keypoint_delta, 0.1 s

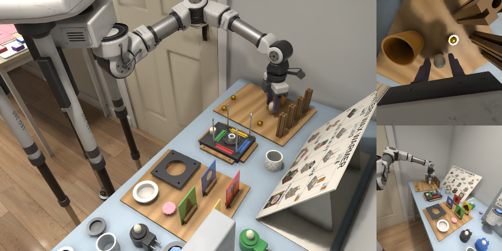R 265 705 877, 0 100 -1, 20 0 -98, 44. Base. Camera 754, -6 66 75, 100 8 0

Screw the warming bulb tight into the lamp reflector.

R500500500501500496499500504 B500500500
